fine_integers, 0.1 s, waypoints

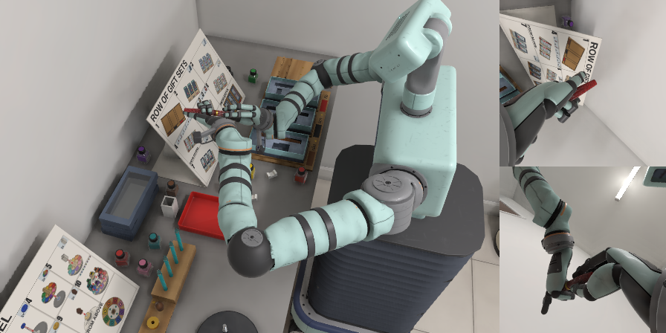R 485 24 307, 86 42 28, -41 24 88, 6, tips 12 27 104, 21 47 106, 5 45 105. L 555 17 355, 50 -68 54, -40 37 84, 0, tips 54 -80 67, 19 -38 47, 4 -37 45. Base. Camera 208 791 1142, 16 -59 -79, -96 -27 0
48491,2443,30708,4897,13270,13711,598,1206,2741,10433,2059,4663,10593,458,4536,10488,55490,1668,35525,9906,2678,6661,0,5407,-8034,6734,1934,-3764,4715,416,-3711,4460,0,0,0

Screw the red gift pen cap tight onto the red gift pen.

48461,2422,30706,4905,13296,13699,0,1204,2841,10432,2059,4563,10593,458,4436,10488,55494,1657,35475,9922,2686,6674,0,5340,-8030,6700,1922,-3979,4672,416,-3992,4422,60,56,-1
